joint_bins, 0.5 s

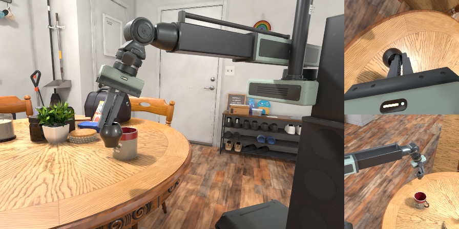R joints -97 277 -2 -69 94, -46 885 170, -2 37 -93, -4 93 37, 7. Torso joints 669. Camera -591 938 300, 89 -41 -19, -41 -91 3

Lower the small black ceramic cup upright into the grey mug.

128 128 128 127 128 0 128
